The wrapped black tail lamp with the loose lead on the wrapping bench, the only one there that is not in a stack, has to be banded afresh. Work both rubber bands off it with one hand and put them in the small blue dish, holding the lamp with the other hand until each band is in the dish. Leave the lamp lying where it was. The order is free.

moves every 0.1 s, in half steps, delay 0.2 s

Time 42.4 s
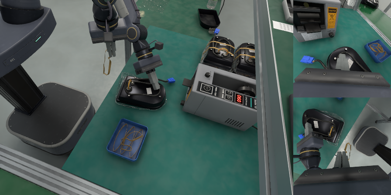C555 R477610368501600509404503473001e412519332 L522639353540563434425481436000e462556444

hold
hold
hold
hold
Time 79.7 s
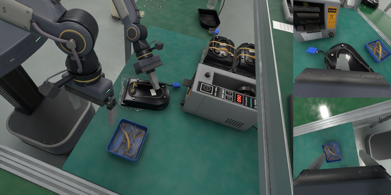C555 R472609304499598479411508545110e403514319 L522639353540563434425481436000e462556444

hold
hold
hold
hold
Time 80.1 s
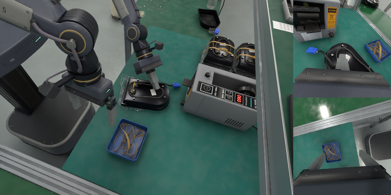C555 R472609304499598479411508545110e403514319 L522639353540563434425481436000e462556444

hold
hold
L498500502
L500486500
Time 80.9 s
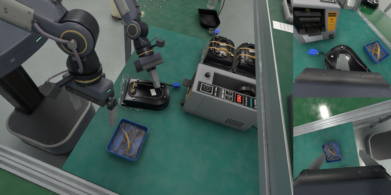C555 R472609304499598479411508545110e403514320 L522634353539564434426480436000e461552443

L470414544500500500540
L465416557500500500540
L465428557500500500540
L468438549500502500540
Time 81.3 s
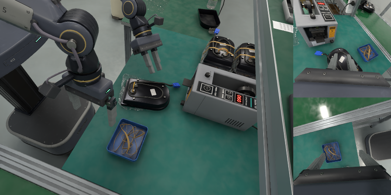C555 R472609304499598479411508545110e403514320 L518616360540564435426480436036e456537449

L481466527500502500540
L493486509500500500538
hold
hold
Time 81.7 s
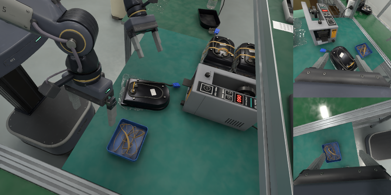C555 R472609304499598479411508545110e403514319 L513606368539564434426481436094e449526459

hold
hold
R498498500
hold
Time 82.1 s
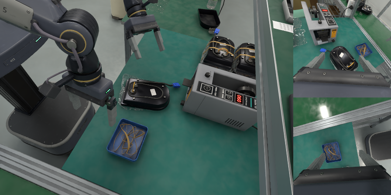C555 R472609304499598479411508545110e403514320 L513606368540565435426481436110e449526459

hold
hold
hold
hold
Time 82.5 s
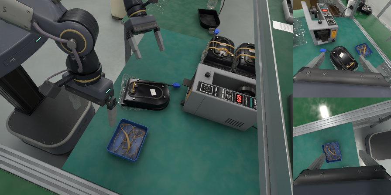C555 R472609304499598479411508545110e403514320 L513606368539565435426481436110e449526459

done
